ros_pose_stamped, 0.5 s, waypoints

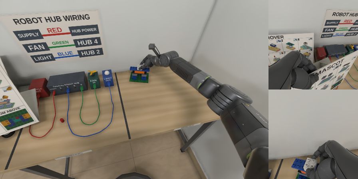R 713 -156 96, 17 65 -74, 96 -28 -2, 13, tips 17 28 124, 16 67 125, 7 45 63, -10 43 56, -22 42 51. L 436 580 352, -13 -64 -76, -94 -16 29, 0, tips 16 -40 124, 21 -53 125, 4 -51 124, -12 -47 122, -28 -50 110. Base. Head -9 45. Camera 95 -10 572, 66 -11 -74, -16 -99 1
right_pose: {position: {x: 0.7131, y: -0.1560, z: 0.0961}, orientation: {x: -0.748, y: -0.557, z: -0.283, w: 0.223}}
right_gripper: {position: 0.0132}
right_thumb: {thumb_x: 0.0165, thumb_y: 0.0278, thumb_z: 0.1235}
right_index: {index_x: 0.0157, index_y: 0.0671, index_z: 0.1251}
right_middle: {middle_x: 0.0067, middle_y: 0.0448, middle_z: 0.0631}
right_ring: {ring_x: -0.0098, ring_y: 0.0433, ring_z: 0.0561}
right_little: {little_x: -0.0221, little_y: 0.0419, little_z: 0.0511}
left_pose: {position: {x: 0.4364, y: 0.5796, z: 0.3520}, orientation: {x: 0.744, y: -0.569, z: 0.154, w: 0.313}}
left_gripper: {position: 0.0000}
left_thumb: {thumb_x: 0.0156, thumb_y: -0.0402, thumb_z: 0.1239}
left_index: {index_x: 0.0211, index_y: -0.0527, index_z: 0.1254}
left_middle: {middle_x: 0.0038, middle_y: -0.0508, middle_z: 0.1242}
left_ring: {ring_x: -0.0124, ring_y: -0.0475, ring_z: 0.1216}
left_little: {little_x: -0.0279, little_y: -0.0498, little_z: 0.1095}
base: {forward: 0.0000, left: 0.0000, turn_left: 0.000}
head: {pan: -0.158, tilt: 0.784}

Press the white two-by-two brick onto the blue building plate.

right_pose: {position: {x: 0.7102, y: -0.1574, z: 0.0804}, orientation: {x: -0.750, y: -0.557, z: -0.279, w: 0.223}}
right_gripper: {position: 0.0004}
right_thumb: {thumb_x: 0.0198, thumb_y: 0.0680, thumb_z: 0.1035}
right_index: {index_x: 0.0238, index_y: 0.0247, index_z: 0.1021}
right_middle: {middle_x: 0.0066, middle_y: 0.0448, middle_z: 0.0626}
right_ring: {ring_x: -0.0098, ring_y: 0.0436, ring_z: 0.0556}
right_little: {little_x: -0.0218, little_y: 0.0420, little_z: 0.0512}
left_pose: {position: {x: 0.4362, y: 0.5795, z: 0.3527}, orientation: {x: 0.745, y: -0.569, z: 0.153, w: 0.314}}
left_thumb: {thumb_x: 0.0167, thumb_y: -0.0772, thumb_z: 0.1019}
left_index: {index_x: 0.0187, index_y: -0.0278, index_z: 0.1116}
left_middle: {middle_x: 0.0042, middle_y: -0.0454, middle_z: 0.1211}
left_ring: {ring_x: -0.0111, ring_y: -0.0413, ring_z: 0.1184}
left_little: {little_x: -0.0279, little_y: -0.0504, little_z: 0.1096}
base: {forward: 0.0002, left: -0.0001, turn_left: 0.000}
head: {pan: -0.157, tilt: 0.783}
